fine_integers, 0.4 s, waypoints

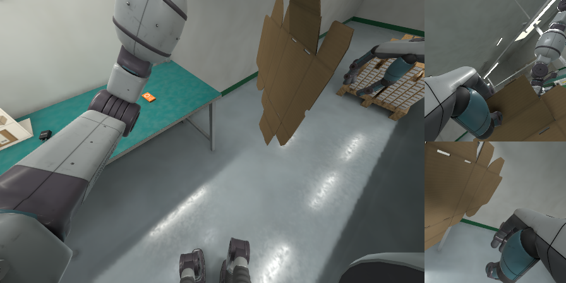R 598 -474 1170, 17 5 -98, 94 30 17, 33, tips 21 32 153, 30 84 155, 5 85 155. L 661 -191 1387, 4 -71 -71, -3 71 -71, 0, tips 25 -49 148, 35 -67 156, 6 -66 153. Base. Head 0 55. Camera 182 -2 1443, 57 0 -82, 0 -100 0
59765,-47413,117012,17885,24480,2174,3257,2115,3164,15306,2950,8440,15464,533,8483,15456,66053,-19087,138717,-648,28744,-11903,0,2527,-4879,14846,3479,-6676,15628,635,-6626,15344,0,0,0,-5,9611

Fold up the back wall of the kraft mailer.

59771,-47280,117076,17872,24460,2178,3269,2126,3095,15316,2949,8452,15467,534,8469,15449,66059,-18926,138765,-634,28720,-11945,0,2823,-6087,14361,3224,-5931,15390,650,-6235,15136,4757,2427,2467,-5,9592
